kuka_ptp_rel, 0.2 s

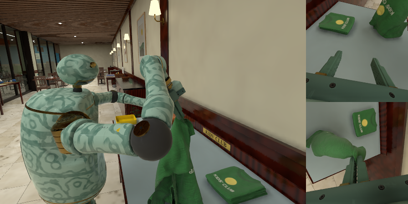R joints 108 54 -60 122 142 -138 26, 442 -239 452, 49 1 -87, 87 5 49, 4. L joints 87 60 -91 98 143 -49 -57, 530 182 235, 22 -79 -57, -98 -18 -13, 67. Torso joints 334. Base. Camera 167 -831 659, 27 93 -23, 96 -28 -3

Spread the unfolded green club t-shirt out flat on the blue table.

R: PTP_REL {A1 5.98, A2 -2.73, A3 -0.90, A4 -1.87, A5 -2.88, A6 0.46, A7 0.73}
R: GRIP(6.1)
L: PTP_REL {A1 -3.28, A2 1.11, A3 3.20, A4 -0.29, A5 6.41, A6 -0.81, A7 -4.44}
SET_torso({t1 -1.6})
